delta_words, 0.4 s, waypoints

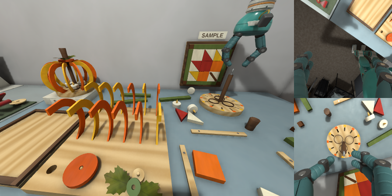R 343 59 393, 0 100 0, -94 0 35, 36, tips 0 -27 145, 12 26 147, -12 26 147. L -417 -82 -76, 0 100 0, 90 0 43, 126, tips 0 75 145, 12 -74 147, -12 -74 147. Base. Head -25 29. Camera 234, 0 48 88, 100 0 0

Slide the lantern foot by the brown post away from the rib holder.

R down 56 near 1 ccw 1 close 1t500500500i500500500m500500500 L right 0 B500500500
